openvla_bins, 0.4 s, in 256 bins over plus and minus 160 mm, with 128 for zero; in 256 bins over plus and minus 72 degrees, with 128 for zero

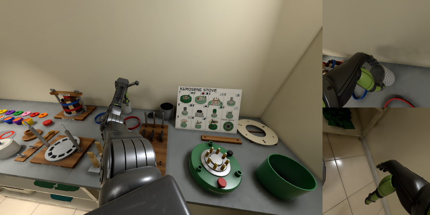R 317 934 281, -1 93 38, 88 -17 45, 96, tips 15 -12 123, 21 106 124, 4 106 125, -13 107 122, -28 104 102. L -288 -45 874, 1 83 56, 56 46 -69, 59, tips 15 -6 125, 24 -79 126, 6 -81 125, -9 -41 57, -21 -40 52. Base. Head 66 35. Camera 1437, 0 -82 -57

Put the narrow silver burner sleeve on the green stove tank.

128 128 128 128 128 128 255 128 128 128 128 128 128 128 128 128 128 128 128 128 128 128 177 99 82 128 147 141 117 128 128 128 128 128 128 128 128 128 127 126 127 128 127 127 128 128 128 128 128
